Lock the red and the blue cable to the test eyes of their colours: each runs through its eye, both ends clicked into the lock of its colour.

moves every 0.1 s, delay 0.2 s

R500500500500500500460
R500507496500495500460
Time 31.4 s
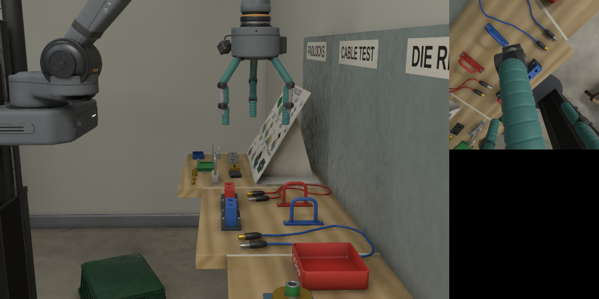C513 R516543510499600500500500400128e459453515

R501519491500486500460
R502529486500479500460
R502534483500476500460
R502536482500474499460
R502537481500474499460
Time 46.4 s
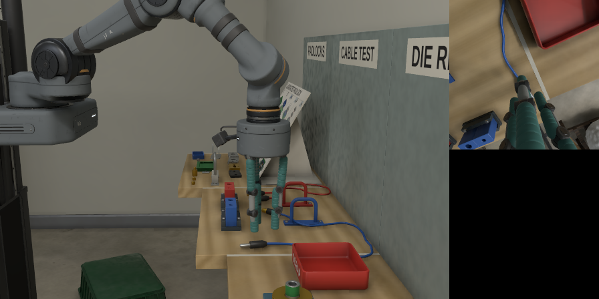C513 R518589475500600500533500406034e474480493

R501514499
R500510500
R500510500
R500506500
hold
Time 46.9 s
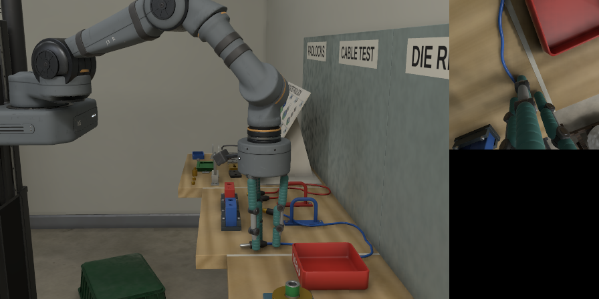C513 R518597475500600500534500406034e476485492

hold
R500500500500500500490
R500500500500500500490
R500500500500499500467
hold
R500500500500500500500
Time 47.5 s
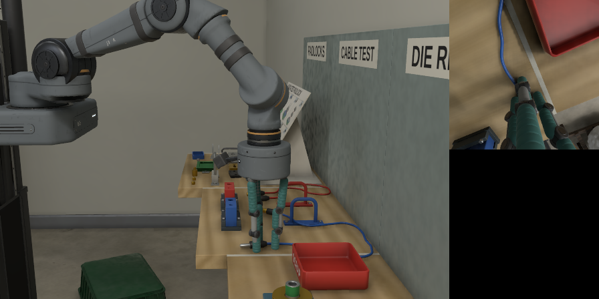C513 R518598475500600500534500406024e476485492

hold
hold
hold
hold
hold
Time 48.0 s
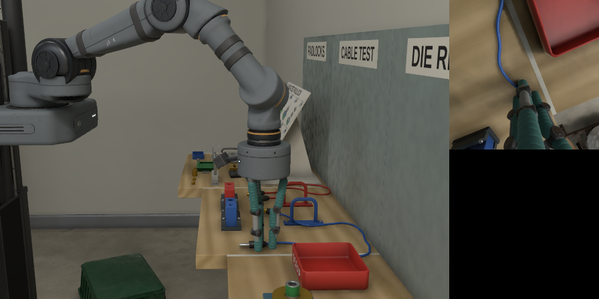C513 R518598475500600500534500406019e476485492

R499486503496502497500
R497473506490504495500
R493471510484507496500e488466530
R492476514480509498500e492476538
R493480516477509500500e498487544
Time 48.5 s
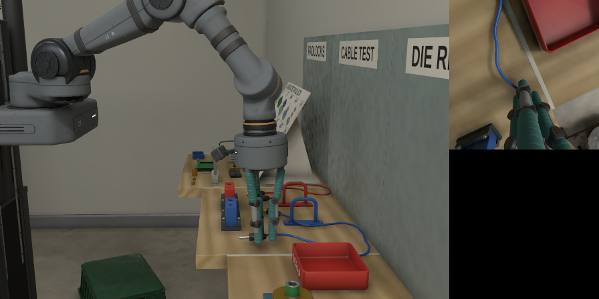C513 R517590477505599490530488405019e472474499

R493481516476509502500
R492482517475510500500
R491483519474509495500
R490485519475507489500
R490487518478505484500
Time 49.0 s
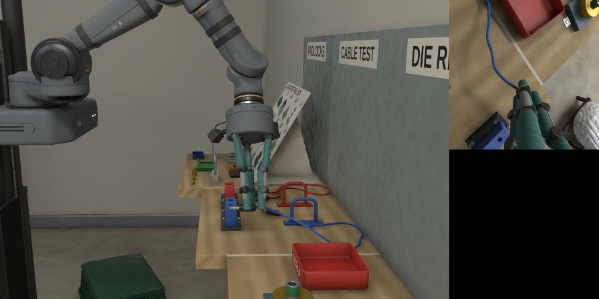C513 R513580486502586449513449415019e473471524

R490490515483502480500
R491493513487499477500
R492495511492496475500
R493497510495494474500
R493498509499493474500
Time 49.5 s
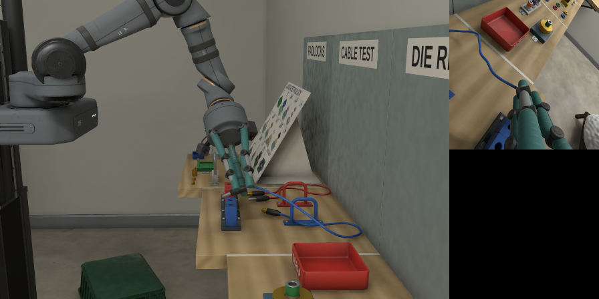C513 R508574495526559423486424437019e465477542

R494498509501492475500
R495499508503491475500
R495499507504491475500
R495500507506490475500
R496501507507489476500
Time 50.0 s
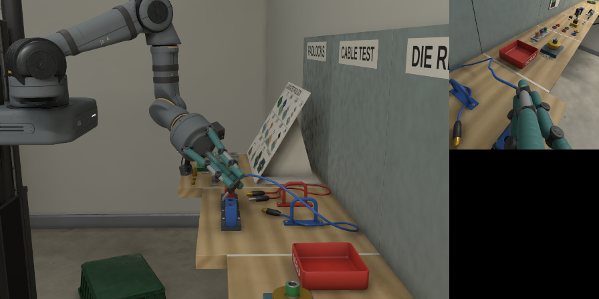C513 R504573499561537430461437433019e453488548

R496502507506489476500
R496503507506490476500
R496503506505492478500
R497502504503494482500
R498501502502496489500e508530508
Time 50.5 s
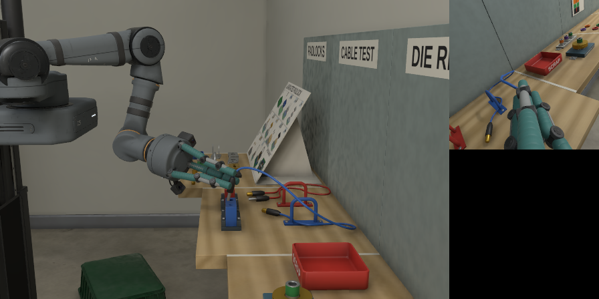C513 R502574503584510447453466418019e450511550

hold
hold
hold
hold
hold
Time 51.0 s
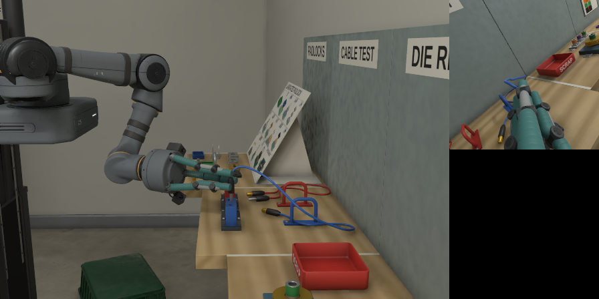C513 R501574504588500452453475415019e452518552

hold
R500501500498500501500
R501502500497500502500
R502503499497500502500
R501504499
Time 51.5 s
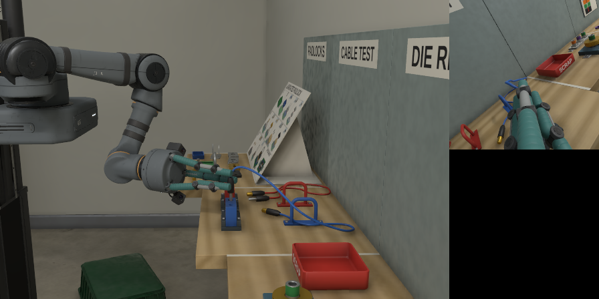C513 R501574504588500452453472416019e452519552

R500504500
R500505500
R500505500
R500506500
R500506500
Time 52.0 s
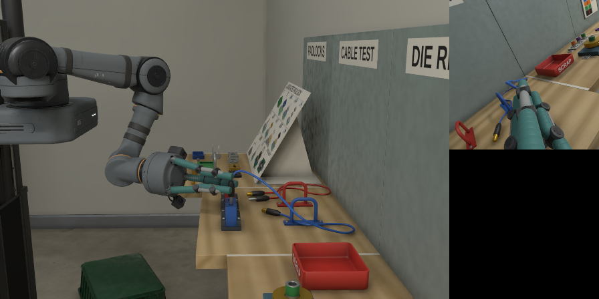C513 R501577504587500452454470416019e452521552

R500506500500500501500
R500507500
R501508500
R501508500
R501509500
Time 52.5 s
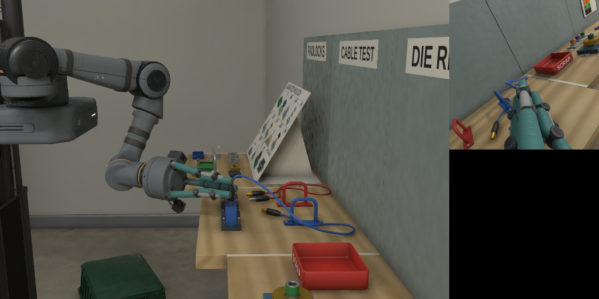C513 R501579504587500451454470417018e452524552

R501510500
R501512500
R501513500
R501513500
R501515500
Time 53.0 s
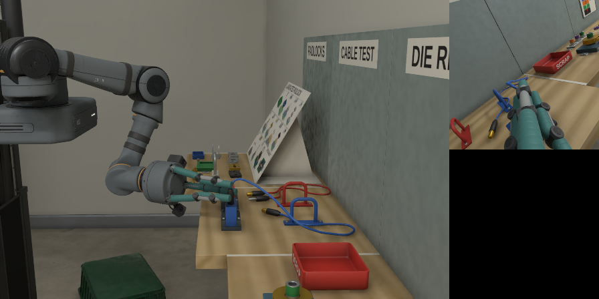C513 R501581504587498451453471417018e452527552

R502501499500500501500
hold
hold
hold
hold
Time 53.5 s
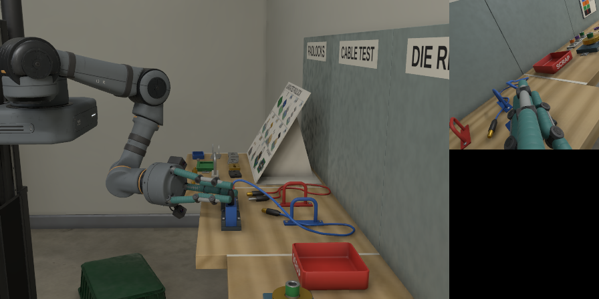C513 R501581504587498451453470417018e452527553

hold
R501499499
R501498499
hold
hold
hold
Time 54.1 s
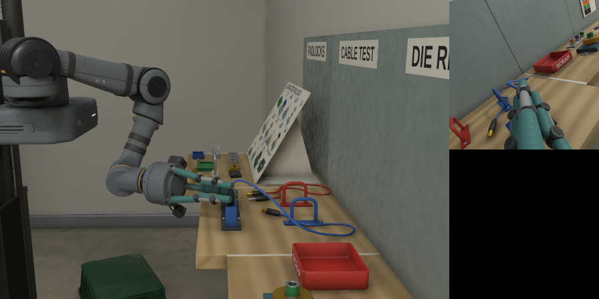C513 R501581504587498451453470417018e452527553

R500500500500500500500
hold
hold
hold
R500500500500500500516
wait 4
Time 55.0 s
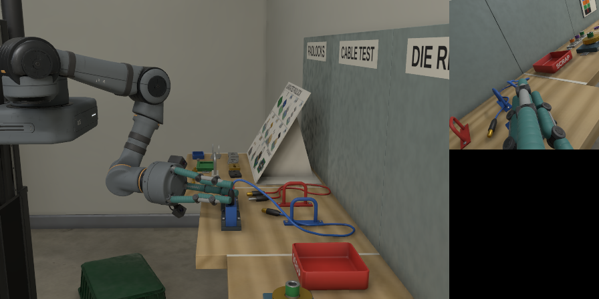C513 R501581504587499451453470417029e452527553

hold
R497498502500501501500
R489493508501502504500
R487488513501504510500
R496482510501508518500
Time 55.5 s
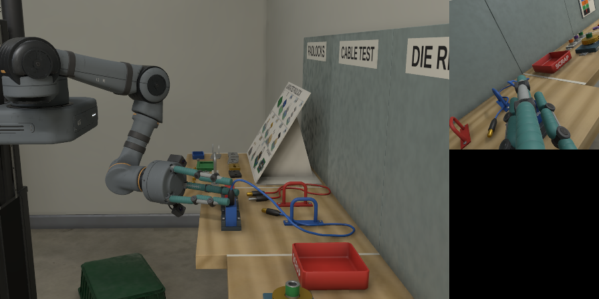C513 R499580505587501450453469417035e450523556

R506479506501511524500
R511482504500512526500
R513486505499512526500
R515489508499512525500
R516492509501512526500
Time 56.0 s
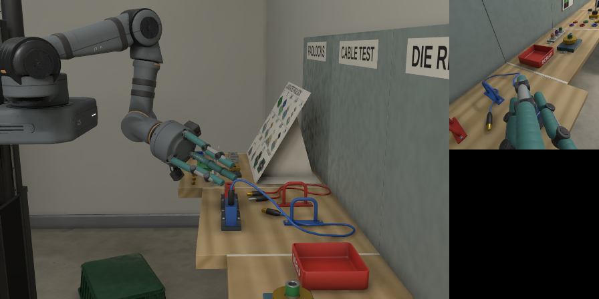C513 R502570509568534435455449426035e449486555

R518494509503510526500
R520496509507508525500
R521499509511507524500
R523502509515505522500
R526507510520502518500
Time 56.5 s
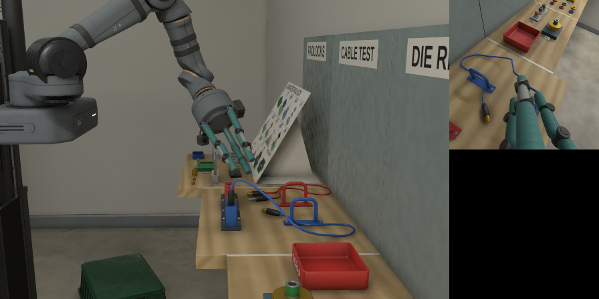C513 R512567514531566431470438427035e462469547

R527512510524499513500
R524517508526497509500
R521521506527497506500
R518526504528497505500e513514461
R514529502526498505500
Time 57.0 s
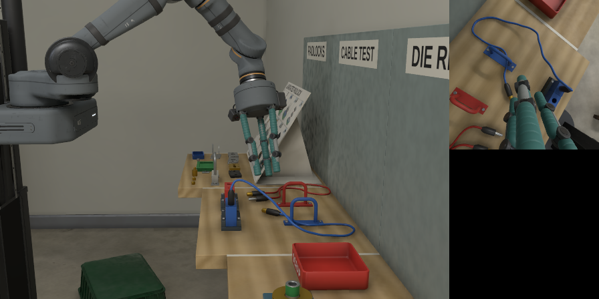C513 R526574520512594468483470406035e473468533

R510528500520499507500
R506522501514499508500
R501512502
hold
R497500499
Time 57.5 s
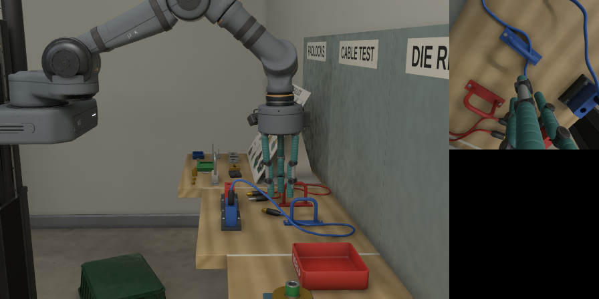C513 R532586522501600500486500401035e482479521

hold
hold
hold
R499501500
hold
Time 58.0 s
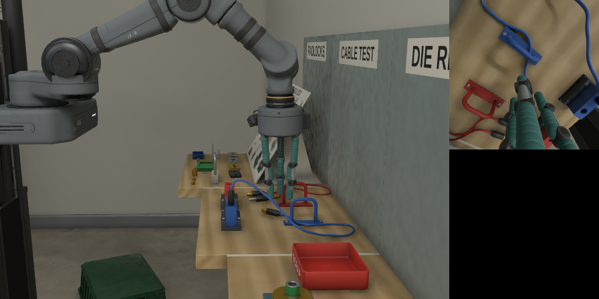C513 R531586522501600500486500401035e482479521

hold
hold
R499506500501492500500
R498511500501483501500
R498514499500479501500
R499514499500480501500
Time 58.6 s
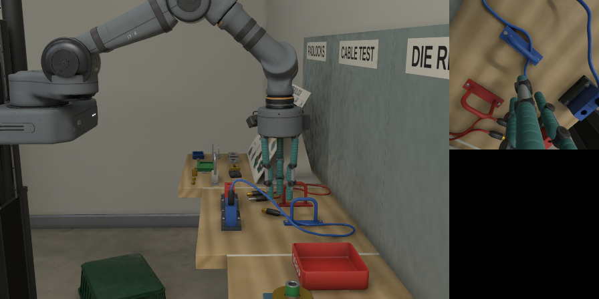C513 R531588522501600500495501400035e482481521

R499514499500486500500
R499514500500493500500
R499513500500497500500
R501510500
R500506500
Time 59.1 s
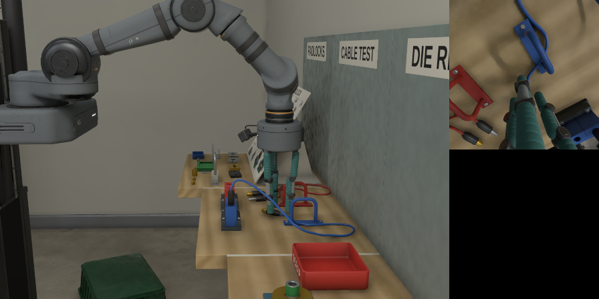C513 R530596521500600501521501402035e484486520

hold
hold
R500501500500501500466
hold
hold
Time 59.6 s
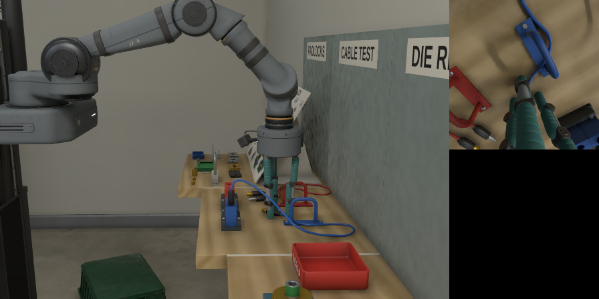C513 R530598521500600500522500402035e485486521

hold
hold
hold
hold
hold
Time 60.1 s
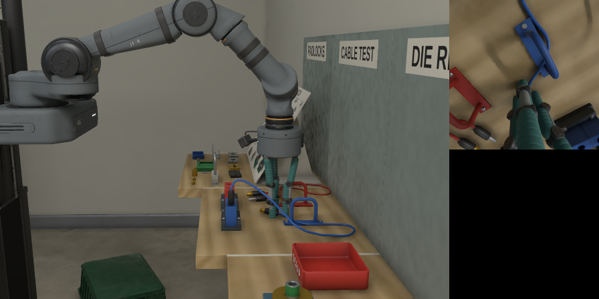C513 R530598521500600500521500402019e485487521

hold
hold
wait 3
R500499500
hold
hold
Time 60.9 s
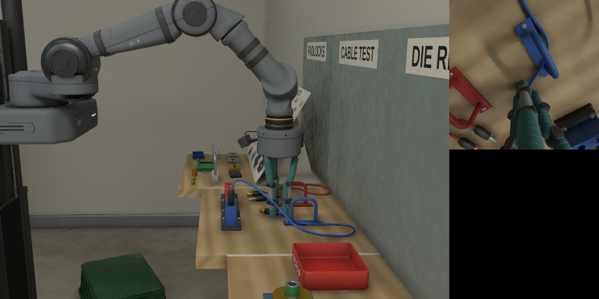C513 R530598521500600501521501402019e485486521

hold
R497486499496500496500
R494472498490500493500
R488469498483500493500
R485473498477500494500
R485478498474501496500
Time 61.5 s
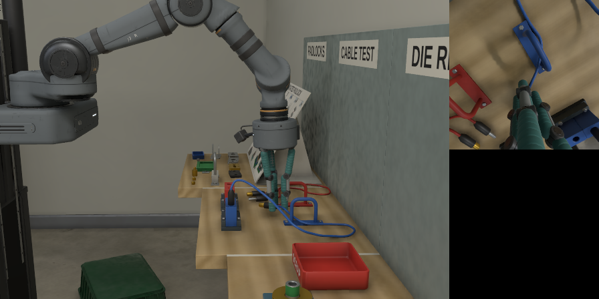C513 R528590520507599490521489403018e478476526

R484480496472501496500
R483481495472501494500e487504537
R481482494474500490500
R480486493477499485500
R482489494481497481500
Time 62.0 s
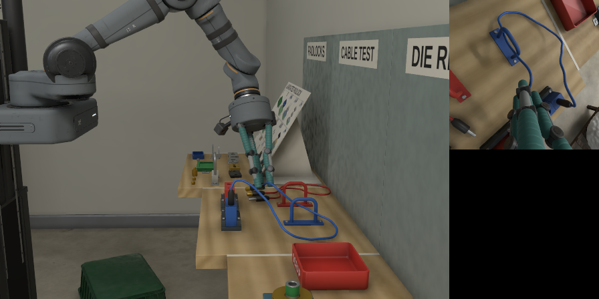C513 R519578519518582446517444419018e469473544

R484492495486494478500
R485494495491492476500
R486496495495491476500
R488498496498490476500
R489499496500489475500
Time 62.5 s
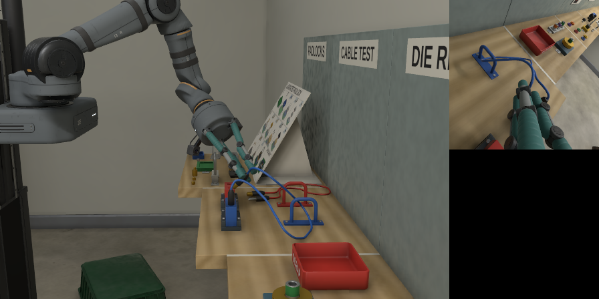C513 R510573516551551431496421439018e455481554

R490500497501488475500
R490502497501488476500e495547513
R491504497500489476500
R494505499499492479500
R494504498498495484500
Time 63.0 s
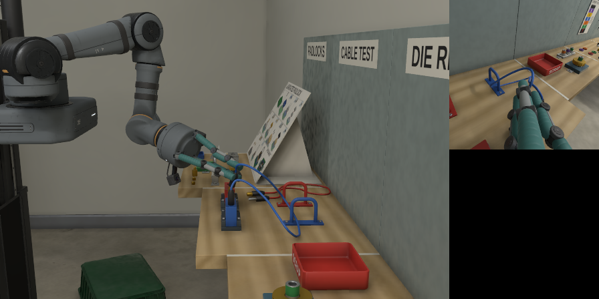C513 R504573513582519446474428435018e449504560

R496501499498497491500e506532513
Re508514513
R502500501500500500500
R500500499
hold
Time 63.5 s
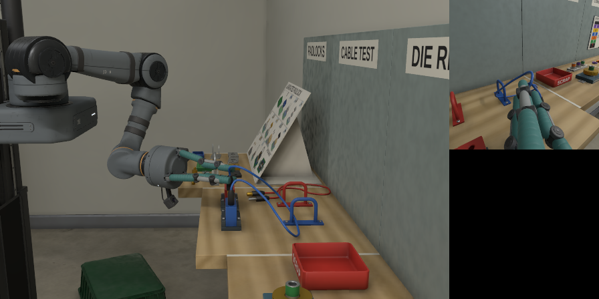C513 R502575513588501452465433434018e450518564

hold
hold
R501500501
hold
hold
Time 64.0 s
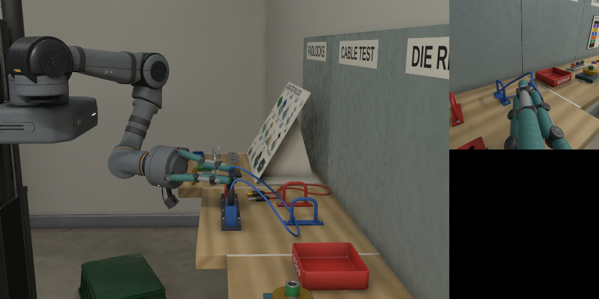C513 R502574513588501452465433434018e450518564

hold
R500502500
R500503500501500499500
R500503500
R500503500501501500500
R500504500
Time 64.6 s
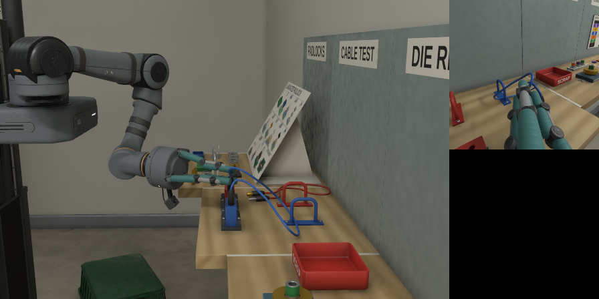C513 R502575513588501452464434434018e450519564

R500505500
R500506500
R500506500
R500506500
R500507500
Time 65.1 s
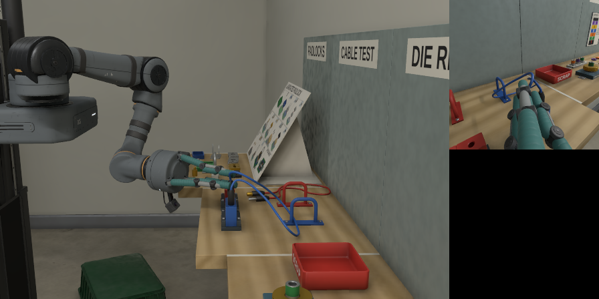C513 R502578513587501451464435434018e450522564

R501508500
R501509500
R501511500
R501512499
R501514499
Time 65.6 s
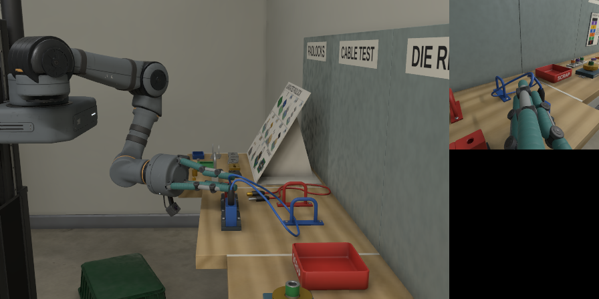C513 R502579513587499451462435434018e450525564

R501513499
R501501499500500500500
hold
hold
hold
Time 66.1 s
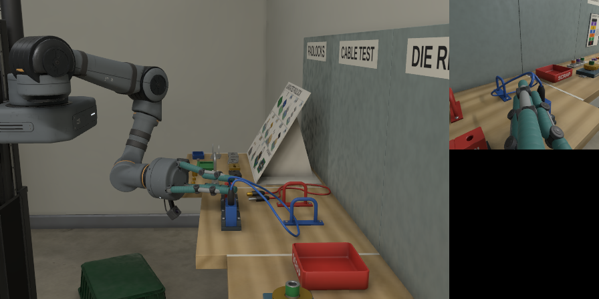C513 R502580513587498451461436434018e450526565

hold
hold
R501499499
R501498499
hold
hold
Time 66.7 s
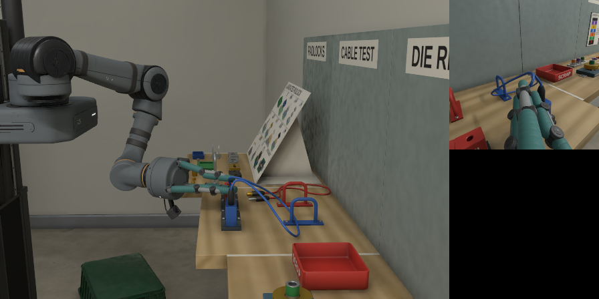C513 R502580513587499451462436434018e450525564

hold
R500500500500500500500
hold
hold
hold
R500500500500500500516
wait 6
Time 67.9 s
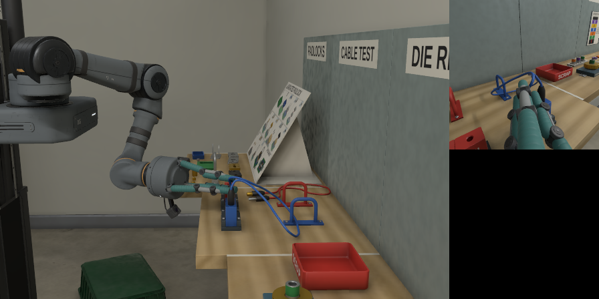C513 R502580513587499451462436434023e450525564

hold
R496499503500500501500
R488496510500501504500
R487492515501503509500e483468521
R497488515502505517500
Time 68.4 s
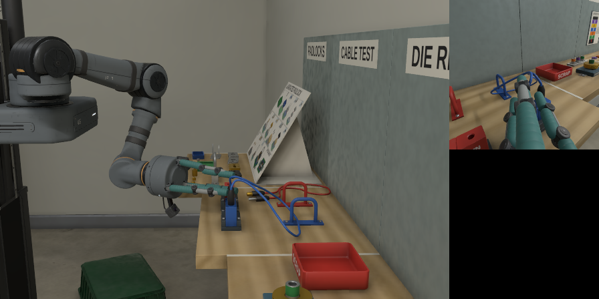C513 R500580515587502451464434434034e447523567

R508486514502507523500
R512487512501509525500
R513490513501509525500
R514492516501508524500
R516494517502507524500
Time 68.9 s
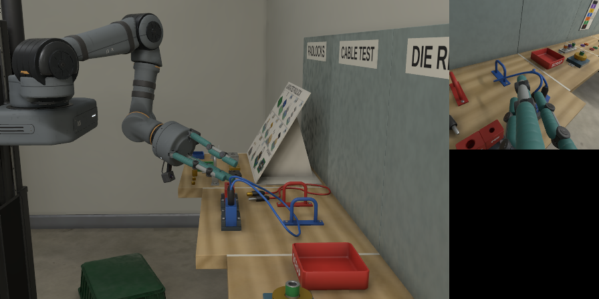C513 R502573522572536440484425435034e448487566

R517496518504506525500
R518498519507505525500
R519500521510503523500
R519503521513500521500
R519506520517498519500
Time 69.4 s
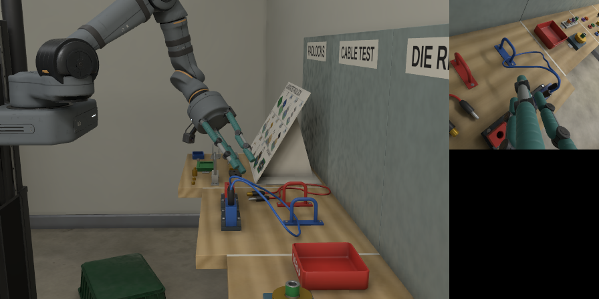C513 R512571533540569440511432428034e460469558

R519509519520498516500
R518514518522497514500
R517518516523496512500
R514522512523496512500
R512523509521496512500
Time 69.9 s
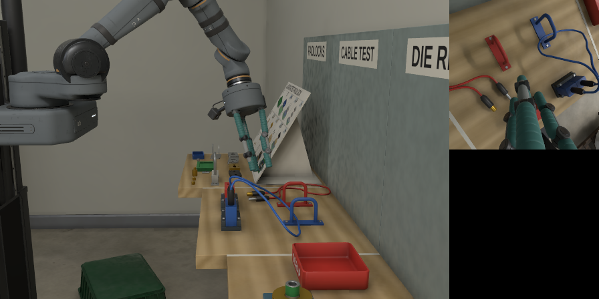C513 R522577544517595473530469410034e471465547

R509522505516497511500
R504518504511498509500
R499510502506499505500
hold
R498500499
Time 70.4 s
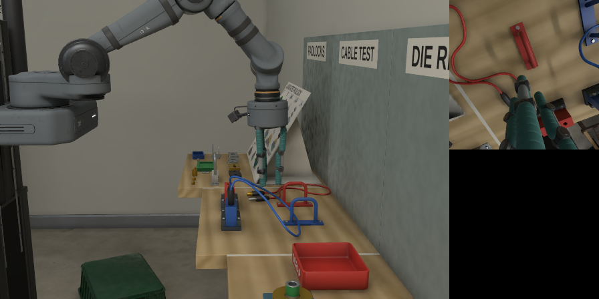C513 R527587548501600500537499407034e482474539

hold
hold
hold
hold
R499500499
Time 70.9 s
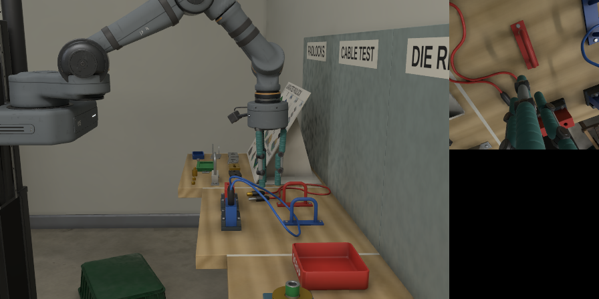C513 R526587548501600500537499407034e482474539

hold
hold
R502512503500499501500
R504523505500498502500
R503523504500498501500
R502516501
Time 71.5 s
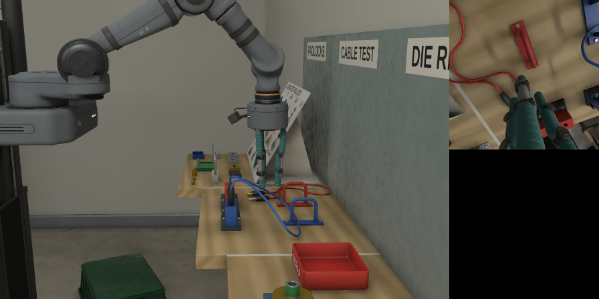C513 R527590548500600500538500407034e485478540

R500511499
R500509499
R500506500
hold
hold
